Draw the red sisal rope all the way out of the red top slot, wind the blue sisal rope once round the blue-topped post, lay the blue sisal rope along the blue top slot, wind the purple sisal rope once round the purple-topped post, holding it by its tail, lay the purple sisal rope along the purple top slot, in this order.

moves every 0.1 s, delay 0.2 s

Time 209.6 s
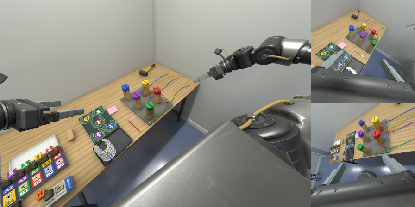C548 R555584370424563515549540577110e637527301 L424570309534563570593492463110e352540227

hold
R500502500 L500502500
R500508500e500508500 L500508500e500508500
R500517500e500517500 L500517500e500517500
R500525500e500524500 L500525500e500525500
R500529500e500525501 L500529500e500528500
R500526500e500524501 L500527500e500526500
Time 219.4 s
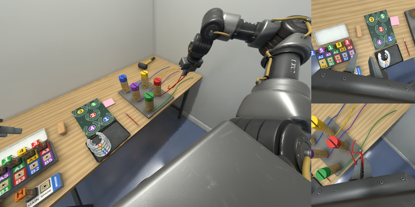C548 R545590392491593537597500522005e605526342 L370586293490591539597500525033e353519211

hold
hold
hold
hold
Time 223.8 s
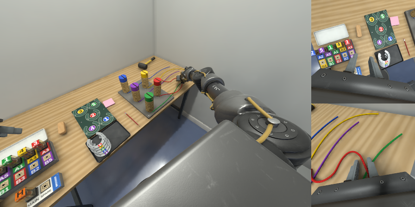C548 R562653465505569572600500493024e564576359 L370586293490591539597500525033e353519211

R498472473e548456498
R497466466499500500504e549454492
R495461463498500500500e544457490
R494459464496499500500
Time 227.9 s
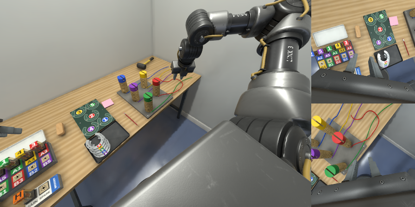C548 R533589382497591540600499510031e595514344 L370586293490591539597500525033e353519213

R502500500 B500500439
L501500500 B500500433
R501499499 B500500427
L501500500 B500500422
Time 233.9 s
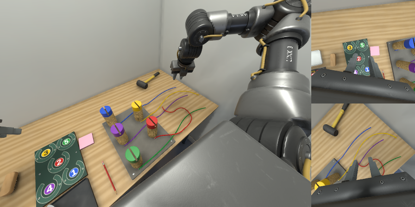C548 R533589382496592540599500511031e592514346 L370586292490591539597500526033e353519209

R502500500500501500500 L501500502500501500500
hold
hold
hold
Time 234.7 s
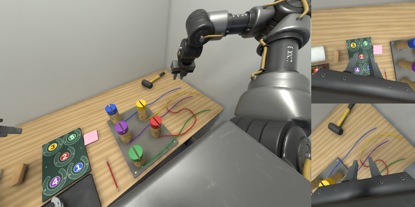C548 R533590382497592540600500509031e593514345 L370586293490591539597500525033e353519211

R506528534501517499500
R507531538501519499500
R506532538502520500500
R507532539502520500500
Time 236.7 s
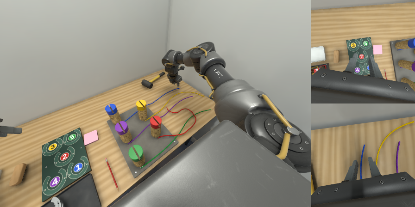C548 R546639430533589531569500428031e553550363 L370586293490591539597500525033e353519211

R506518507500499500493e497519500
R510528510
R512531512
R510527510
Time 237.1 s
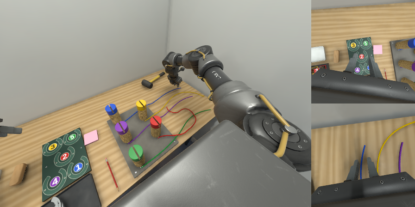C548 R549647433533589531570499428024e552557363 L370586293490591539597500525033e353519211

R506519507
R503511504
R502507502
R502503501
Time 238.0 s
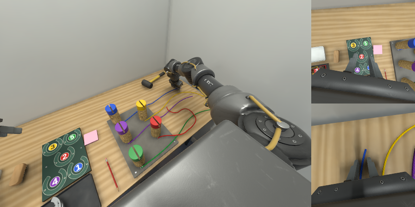C548 R551654435533589531570500428024e547566362 L370586293490591539597500525033e353519211

hold
hold
hold
hold
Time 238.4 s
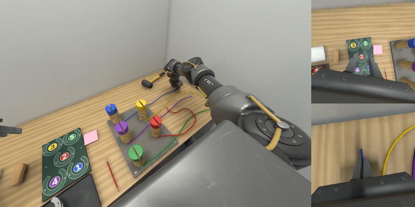C548 R551654435533589531570500428004e547566362 L370586293490591539597500525033e353519211

hold
R497489498
R494477495500499500500e515480503
R489462491500496500500e526468503
R486454486500492500500
R483448483500489500500
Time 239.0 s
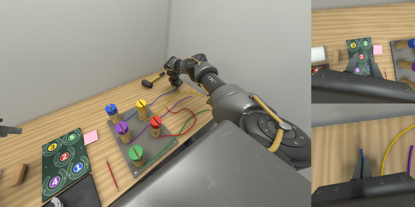C548 R548644433532589533572500431004e552559362 L370586293490592539597500525033e353519211

R482446481500486500500
R482446480499485500500
R482447480499485500500
R481447480500485500500e516459492
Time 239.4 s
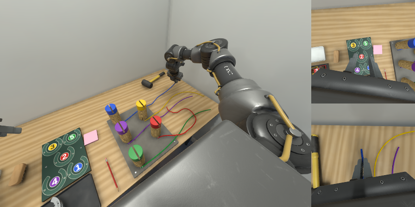C548 R541623426525589538584500446004e565543362 L370586293490591539597500525033e353519211

R480447480500485500500e512459491
R478447480499484500500e508457489
R475449480499483500500e503461489
R471450480500483500500e499458487
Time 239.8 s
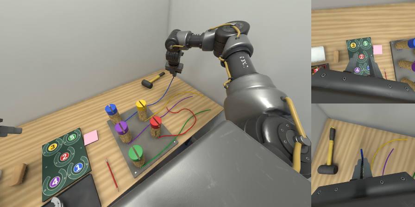C548 R534605419517589543592500462004e571528358 L370586293490591539597500525033e353519211

R469452480500483500500e496463488
R466454480500483500500e493467488
R464456481500482500500e490467487
R461457482500482500500e486467486
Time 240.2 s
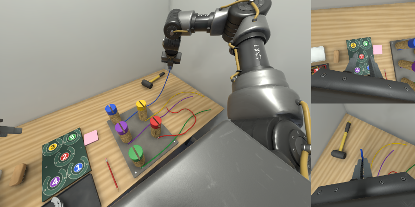C548 R522586411507589546599501485004e570513353 L370586293490591539597500525033e353519211

R459458482500482500500
R457461482500482500500
R455462482501481500500
R455463482501481500500
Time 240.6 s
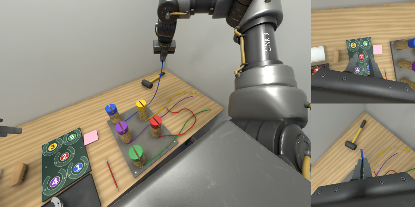C548 R506569404495588547600500509004e564502348 L370586293490591539597500525033e353519211

R454463482501481501500
R453464481500482501500
R452466481501483501500e474481487
R451469481501484501500
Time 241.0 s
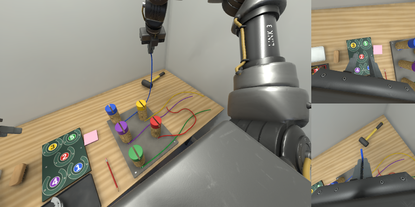C548 R485553396482588544593501537004e556495344 L370586293490591539597500525033e353519211

R450471481502484501500
R449475481502485501500
R446477481503486502500
R444481481503488503500
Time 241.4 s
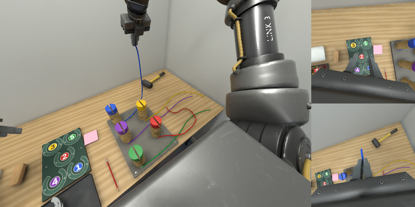C548 R468543390473587542584500554004e544489339 L370586293490591539597500525033e353519211

R444484481503489503500
R444487481503489503500
R444489480503489503500
R445492478503489503500e462499484
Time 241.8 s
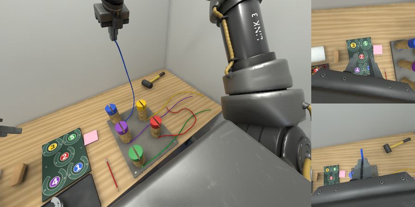C548 R443536381462584540573500568004e529487335 L370586293490591539597500525033e353519211

R445495476503490503500
R446500472502490502500
R449505469501490502500
R454510463501490501500
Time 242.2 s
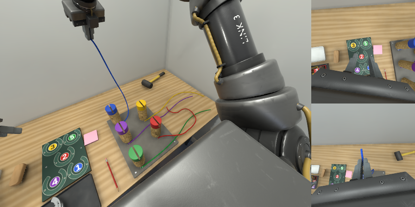C548 R424534373456582537564500577004e513488328 L370586293490591539597500525033e353519211

R461513458500490500500
R470515451499490499500
R480517446498490497500
R492519444498490496500
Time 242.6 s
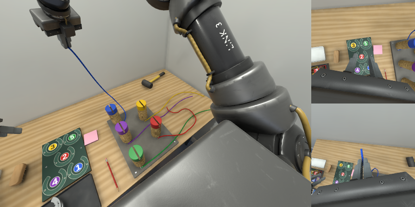C548 R408539357451582531553500585004e503491323 L370586293490592539597500525033e353519211

R503520444497491495500
R516520447497492494500
R527519450496493493500e513491502
R538519457496495493500
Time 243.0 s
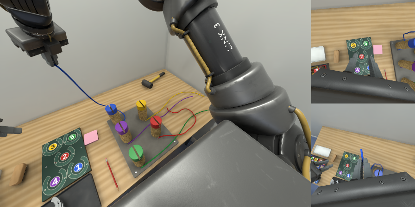C548 R407547335453585522542499591004e502490322 L370586293490591539597500525033e353519211

R546519465496498492500 L502500501
R553519477497500492500 L510501507500503500500
R556518488497502493500 L520502514500507500500
R558518501496505494500 L532503523500512500500
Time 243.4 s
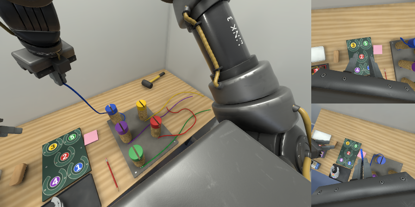C548 R426556320461591517538499592004e511487326 L373587295491591539597500522033e353519212

R558517512496508494500 L541504530500515500500
R555517524497511495500 L547505533500517500500
R550516533498512496500e537505520 L549505535500518500500e515496542
R544515541499514497500 L548505534500518500500e517496542
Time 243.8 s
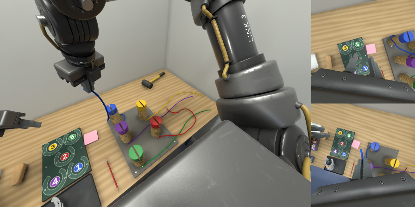C548 R445561323468593516546500589004e524488334 L386588304498592540600500505033e356519225

R538513545500514499500 L548505534500518500500e519498542
R534512550501515500500 L549505533501518500500e521501542
R531512552501514501500 L549505534501518500500e523502541
R529513553501514501500 L548504534500518500500e525503541
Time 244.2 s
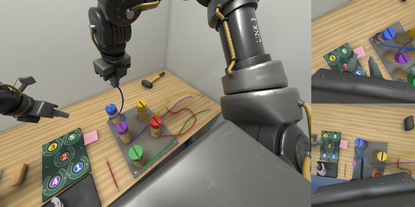C548 R463568343474594522564500577004e538492341 L408590319509592539597501477033e364517242

R528513552502514501500e526507508 L548505533500517499497e527504540
R528512552503513501500e524505505 L548505533500518499500
R528512551503513502500e524509507 L547508532501517500500
R529513550502513502500 L546511532501517500500
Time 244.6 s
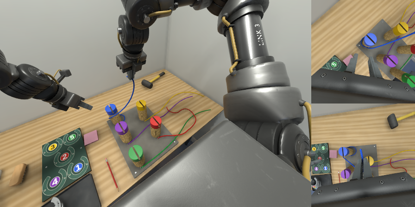C548 R473572361476593528576500565004e549496345 L425592331517592536590500457030e375519258

R529513550502512502500 L545516532501517500500
R527511548503511501500 L540523529500516499500
R524509542503510501500 L534527525500514500497
R518506532503508501500 L524525518501510500500
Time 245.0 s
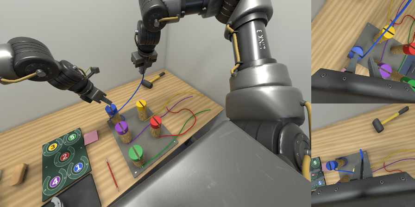C548 R484577380479592534586500552004e557503349 L443599343525592531578500437030e388524272

R513504523502505501500 L516519512501507500500
R508502513501503500500 L508510506
R503500506
L500501500
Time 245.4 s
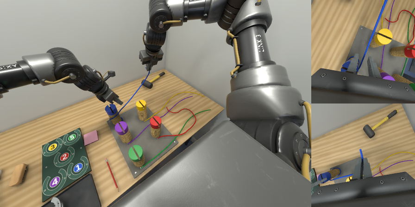C548 R490580391481591537589500545004e561506351 L450607349529592528570500429027e396529279

hold
R500499499 L499500500500501500500
L500499500
hold
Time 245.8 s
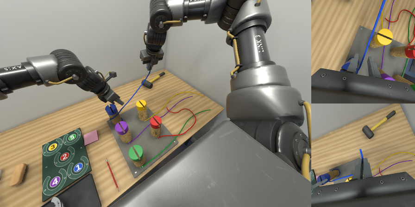C548 R490579391482591538590500544004e561506351 L450607349529591528570500429027e396530279

hold
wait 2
L499500499
hold
R499500499
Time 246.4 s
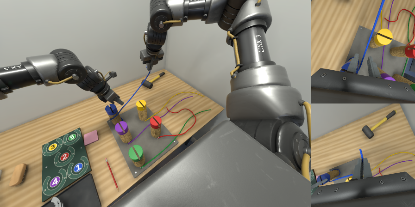C548 R490579391481591538590500544004e561506351 L450607349529591528570500428027e396529279

hold
hold
R500499500
hold
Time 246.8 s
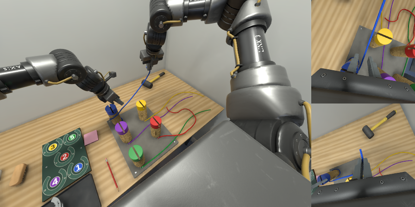C548 R490579391481591538590500544004e561506351 L450607349529591528570500428027e396529279

hold
L503507500500500500497
L506515501500500500496
L509523503
L510524506
L509521506500500500496
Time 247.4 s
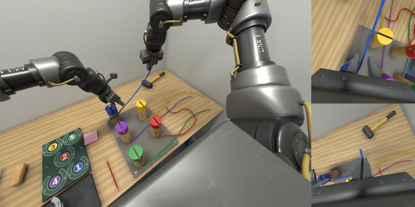C548 R490579391481591538590500544004e561506351 L452611349529592528570500428023e397533280

L505515504
L502508501
hold
hold
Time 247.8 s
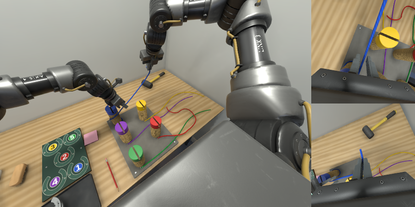C548 R490579391481591538590500544004e561506351 L454618351529592528570500428019e400537283

L500499500501500500496
hold
L500500500500500500496
hold
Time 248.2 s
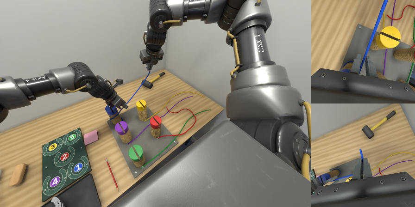C548 R490579391481591538590500544004e561506351 L455619351529591529570500428015e400538282

L500500500500500500497
hold
L500500500500500500497
hold
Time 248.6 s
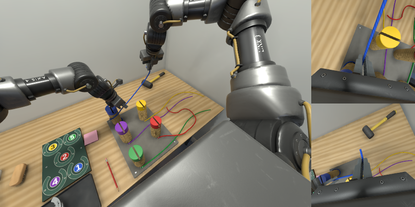C548 R490579391481591538590500544004e561506351 L455619351529591528570500428007e400538283

hold
hold
R496500503501499501500 L500498497500496500500
R491500506e493499500 L500496494500492500506
R484502510502497501500e487500501 L499494492500487500500
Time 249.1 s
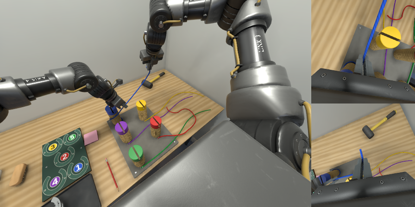C548 R489579392481590538589500545004e561506351 L455618351528591529572500431005e400538282

R477502512502496501500 L498494490500484500500
R472504513503496502500 L497494490499482500500
R469505513503496502500 L496495489499481500500
R467506512503495502500 L496495490499481500500
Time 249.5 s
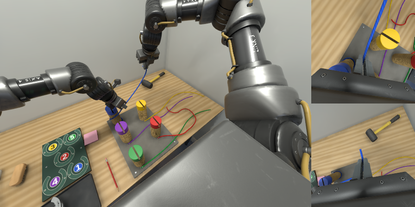C548 R480580397477589540587500549004e554507352 L454616347521592534585500448005e398536281

R464506510502495502500 L496495490500481500500
R461506507503496502500 L495496490499481500500
R459506505503496502500 L495496490499481500500
R458507503503496502500 L495496491499481500500
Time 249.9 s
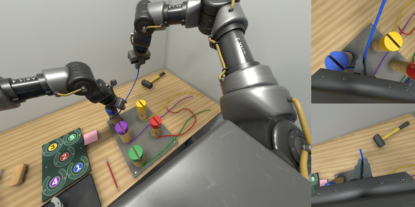C548 R467583401473587541584501554004e543510353 L452614343513592538595499469005e397535281

R456507502503495502500 L495497491500480500500e507492502
R456508499503495502500 L494498491499480500500
R455508497503495502500 L494497491499481501500
R453508494503496502500 L493497492499481501500
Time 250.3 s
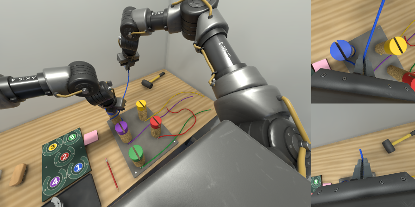C548 R450586402469585542581501559004e529514353 L450613340503592539600499496005e399532281

R452509492502496502500e461510489 L493498493499481500500e512489503
R452509489503496502500 L493499493499481500500e514484502
R452510486503495502500 L492498493500481500500e516481502
R452510484503495503500 L493499493500481500500e516483502
